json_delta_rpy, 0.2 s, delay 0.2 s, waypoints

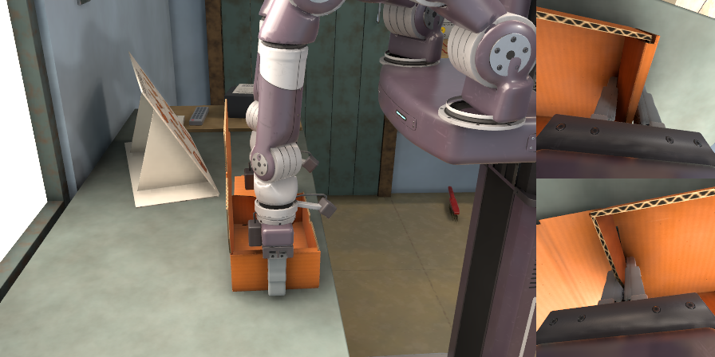R 389 -3 15, 0 0 -100, -2 100 0, 6. L 389 220 16, 1 8 -100, 0 100 8, 26. Base. Camera 448 990 574, -6 -90 -42, -100 6 -1

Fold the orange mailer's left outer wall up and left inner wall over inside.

{"right": {"position": {"x": -2.3, "y": -1.0, "z": -7.6}, "rotation": {"roll": -0.7, "pitch": 0.7, "yaw": 0.3}, "grip": 0.00}, "left": {"position": {"x": 4.8, "y": -1.7, "z": 25.7}, "rotation": {"roll": -1.1, "pitch": -5.8, "yaw": 0.1}, "grip": 0.23}, "base": {"forward": 0.0, "left": -0.2, "turn_left": 0.0}}
